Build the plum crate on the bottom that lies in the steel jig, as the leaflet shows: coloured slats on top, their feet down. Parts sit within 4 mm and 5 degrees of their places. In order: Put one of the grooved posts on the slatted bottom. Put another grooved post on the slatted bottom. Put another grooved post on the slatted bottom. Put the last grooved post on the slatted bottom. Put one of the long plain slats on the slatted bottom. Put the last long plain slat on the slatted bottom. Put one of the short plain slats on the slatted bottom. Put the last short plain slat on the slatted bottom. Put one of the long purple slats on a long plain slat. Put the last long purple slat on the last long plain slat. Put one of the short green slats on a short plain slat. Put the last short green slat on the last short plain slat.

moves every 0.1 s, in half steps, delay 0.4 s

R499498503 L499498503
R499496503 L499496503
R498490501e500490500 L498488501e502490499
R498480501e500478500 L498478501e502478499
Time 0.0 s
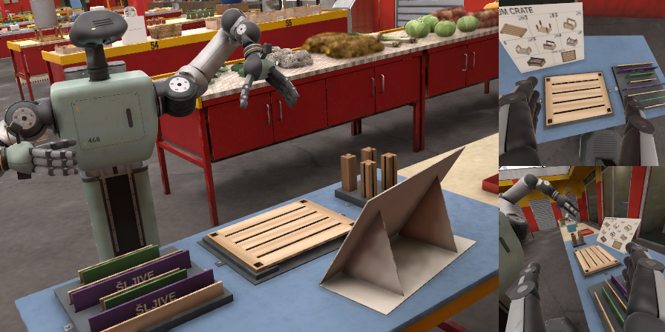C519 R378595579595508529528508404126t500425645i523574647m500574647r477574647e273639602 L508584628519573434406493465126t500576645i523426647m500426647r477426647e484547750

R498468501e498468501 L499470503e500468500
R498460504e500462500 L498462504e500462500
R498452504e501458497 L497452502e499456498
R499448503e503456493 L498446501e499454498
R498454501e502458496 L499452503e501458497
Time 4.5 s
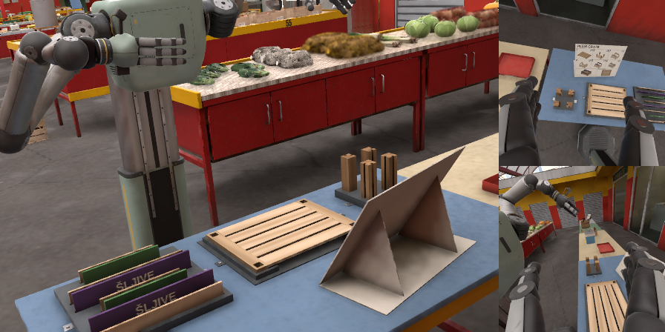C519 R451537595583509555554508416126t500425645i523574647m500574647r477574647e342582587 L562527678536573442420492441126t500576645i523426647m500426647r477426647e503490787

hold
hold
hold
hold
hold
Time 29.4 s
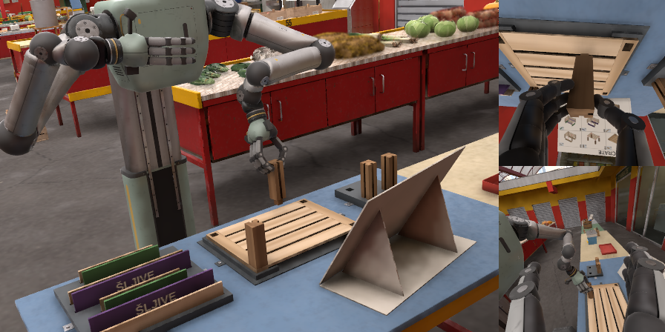C519 R451537594583508555555508417126t500425645i523574647m500574647r477574647e344582586 L504638635525586456586501551030t500524644i523480646m500477647r477478647e553563697

L411498452503500501500e395438354
L406498451501502502500m500518494e384442381
L404500452e379440399
L407500453e376440418
L411498455e386452440
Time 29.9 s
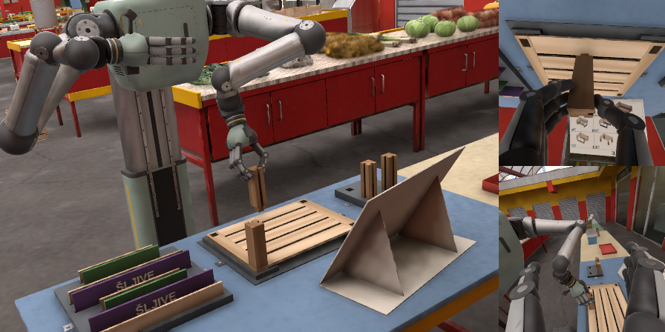C519 R451538594583508555555508417126t500425645i523574647m500574647r477574647e344582586 L487638625525586456586501550030t500524644i523480646m500477647r477478647e534545655

L421502460501502502500e417480465
L447514473
L475522488
L493514497
hold
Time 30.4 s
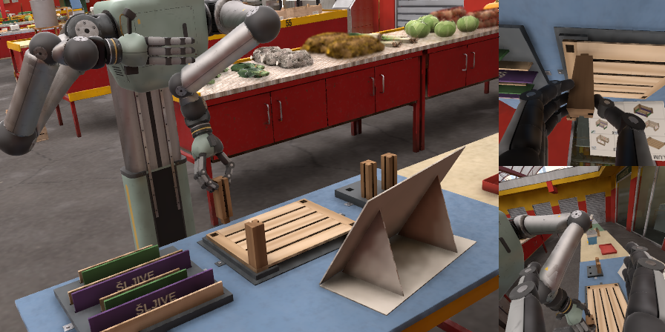C519 R451537594583508555555508417126t500425645i523574647m500574647r477574647e344582586 L463639611524587456587501549030t500524644i523480646m500477647r477478647e503532634

hold
L498498504
hold
hold
hold
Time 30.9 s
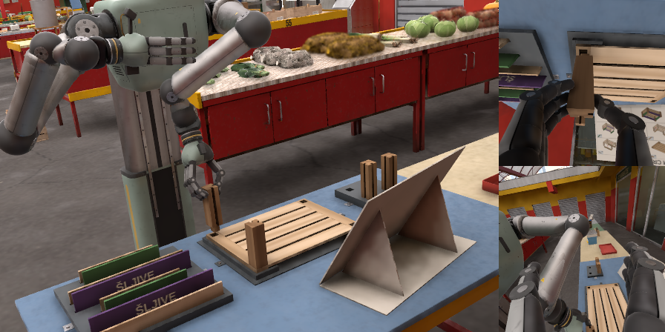C519 R451537595583508555555508417126t500425645i523574647m500574647r477574647e344582586 L459642609523587456587501549030t500524644i523480646m500477647r477478647e500535634

L503498505
hold
hold
hold
hold
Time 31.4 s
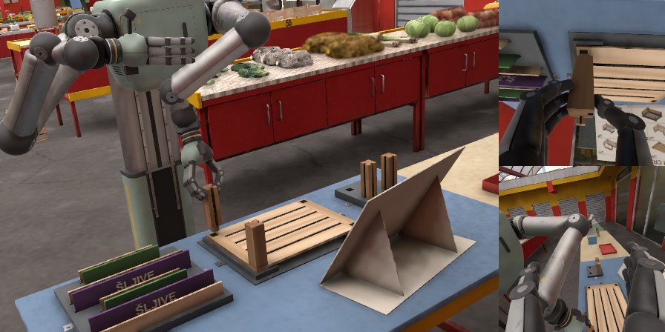C519 R451538594583508555555508417126t500425645i523574647m500574647r477574647e344582586 L460642609523587456587501549030t500524644i523480646m500477647r477478647e500535634

L499498503
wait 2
L498500501500502500500
L497504499501506502500t500476490i500510497m500519493r500517494
L497506499499508503500
L497508499499506503500
L499508503
L499508503
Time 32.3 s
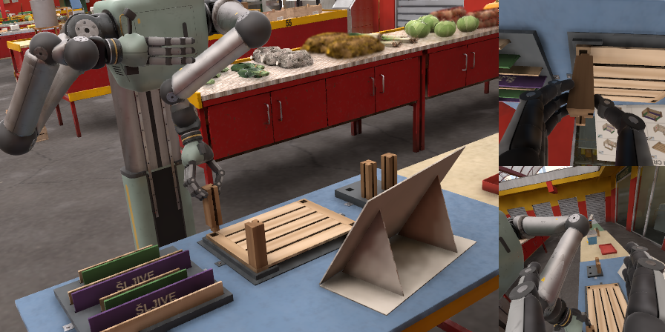C519 R451538594583508555555508417126t500425645i523574647m500574647r477574647e344582586 L459642609523587456588501548030t500524644i523480646m500477647r477478647e501535634

L498510504
L499510506
L501508504
L501508502
L501508502e508516504
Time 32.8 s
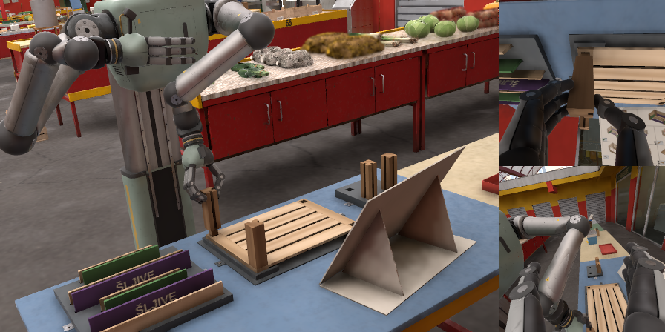C519 R451537594583508555555508417126t500425645i523574647m500574647r477574647e344582586 L459645608520587455589502545030t500524644i523480646m500477647r477478647e502537634

L499508503e512522506
L499508503e515524507
L499508503e511518505
L499508503
L499504503
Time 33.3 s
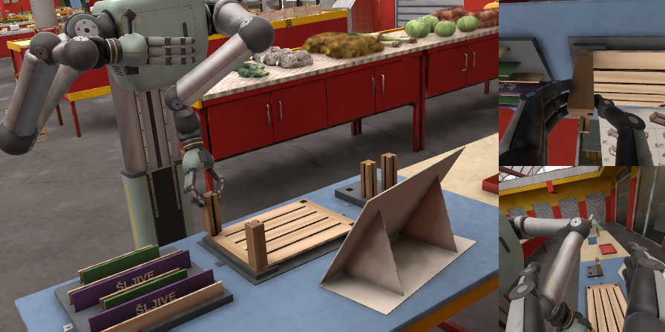C519 R451538594583508555555508417126t500425645i523574647m500574647r477574647e344582586 L459648609520587455589502545030t500524644i523480646m500477647r477478647e503541635

hold
hold
hold
Lt500484494i500506498m500513495r500511496
Lt500496499i500502499m500503499r500503499
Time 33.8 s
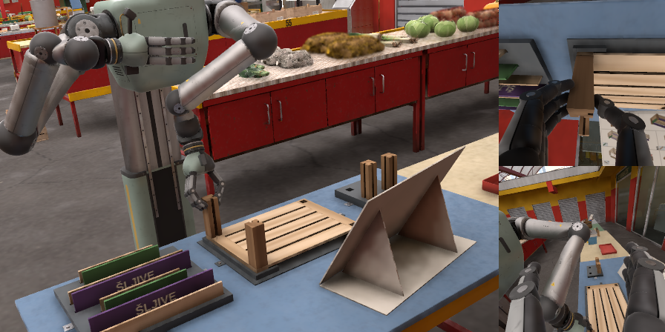C519 R451537595583508555555508417126t500425645i523574647m500574647r477574647e344582586 L459650609520587455589502545030t500524644i523480646m500477647r477478647e504544636

Lt500501500i500499500m500499500r500499500
hold
Li500498500m500499500r500499500
L501500502t500501500i500498500m500499500r500499500
L501500502500500500500t500503500i500495500m500496500r500496500
Lt500505500i500492501m500495500r500493500
Lt500505500i500493501m500497500r500495500
hold
L501490504m500499500r500499500
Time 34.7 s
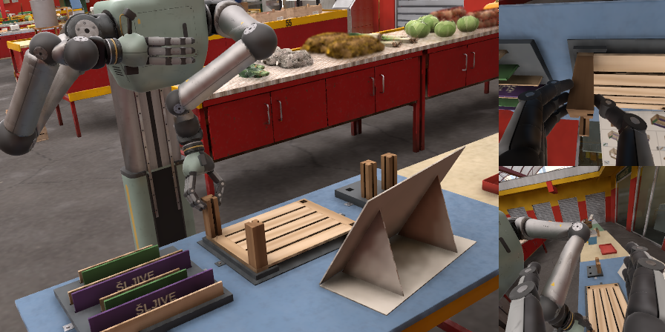C519 R451537594583508555555508417126t500425645i523574647m500574647r477574647e344582586 L459650608520587455589502545035t500526645i523478646m500474647r477476647e504544636

L501470504t500505500i500495500m500496500r500496500
L505450507r500495500
L511442516e505444497
L524448532m500498500e505430497
L546468553499498498500e521452505
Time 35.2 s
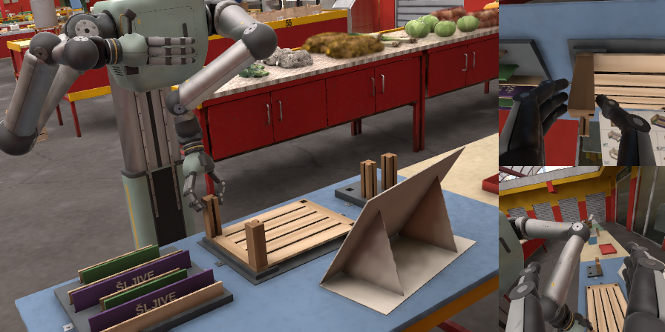C519 R451537594583508555555508417126t500425645i523574647m500574647r477574647e344582586 L459649609520587456589502545044t500532645i523471647m500470647r477470647e504542636

L566488568
L581498568499498498500
L588500558
L592500549500496500500
L593500543
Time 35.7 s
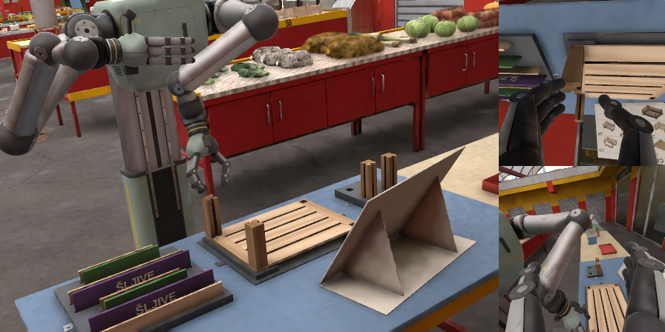C519 R451537594583508555555508417126t500425645i523574647m500574647r477574647e344582586 L466637617520587455589502545052t500535645i523467647m500466647r477466647e510530637

L592500539499498498500
L594498535499498498500
L598498532
L598498530499498498500e594480651
L595498529497498499500e571478650
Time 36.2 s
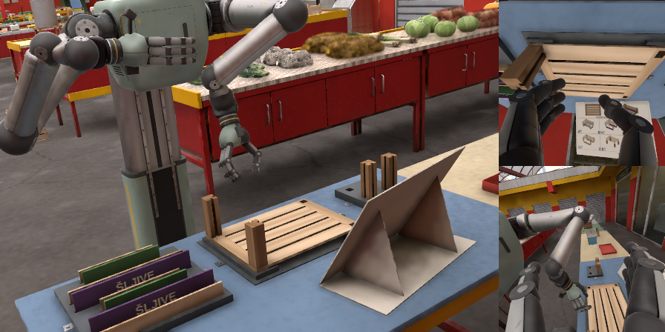C519 R451538594583508555555508417126t500425645i523574647m500574647r477574647e344582586 L491638631522587456588502548052t500535645i523466647m500466647r477466647e536528655

L592498524e556494666
L595498522498500501500e547520681
L600496521497498499500e525536682
L602498525e504540665
L602498525499498498500e489540639
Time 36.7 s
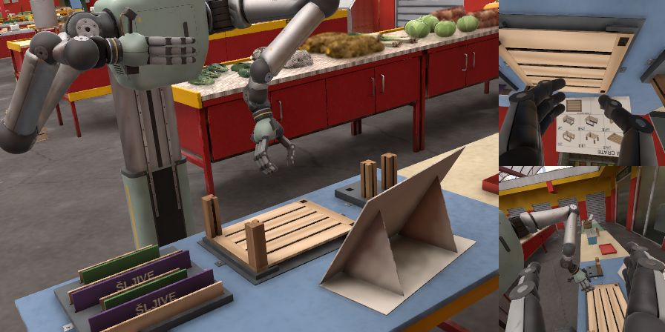C519 R452538595583508555555508417126t500425645i523574647m500574647r477574647e344582586 L517638639525586456587501550052t500535645i523466647m500466647r477466647e559524695

L601498523499498498500e482532612
L601498523499498498500e480522587
L601498523499498498500
L599498524499498498500
L595498522499498498500
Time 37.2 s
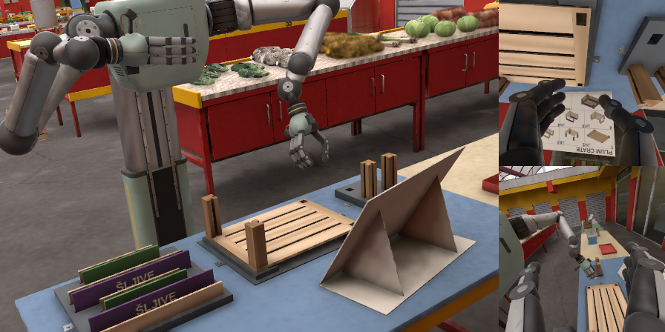C519 R452537595583508555555508417126t500425645i523574647m500574647r477574647e344582586 L545638645526586456585501552052t500535645i523466647m500466647r477466647e559534736

L585500522499498498500
L562498516499498498500
L538498510
L518498505
L504498502
